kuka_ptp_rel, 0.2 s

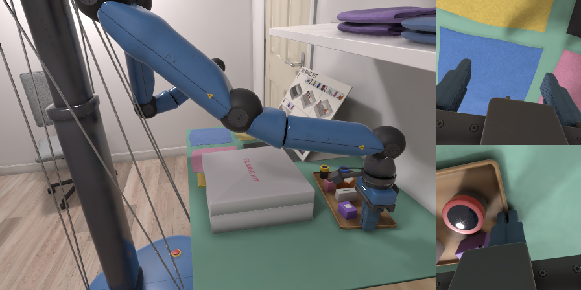R joints 15 41 42 0 -83 -7, 634 -366 16, 0 0 -100, -15 -99 0, 3. L joints 15 -9 126 2 -111 -15, 371 289 92, 10 0 -99, 0 -100 0, 94. Torso joints 685. Base. Camera 228 -870 517, 8 90 -43, 99 -12 -6

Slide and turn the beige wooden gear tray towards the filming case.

R: PTP_REL {A1 0.83, A2 -0.36, A3 0.64, A4 0.10, A5 -0.30, A6 -0.14}
R: GRIP(0.3)
